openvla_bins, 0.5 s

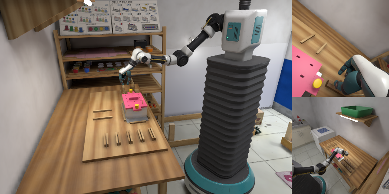R -146 -97 1425, 2 93 38, -98 9 -17, 8, tips 15 30 124, 15 64 126, 6 43 74, -10 40 66, -22 39 60. Base. Camera 630, -2 -92 -39

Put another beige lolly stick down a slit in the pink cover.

120 130 145 131 127 127 22 128 128 128 128 128 128 128 128 128 128 128 128 128 128 128 128 128 128
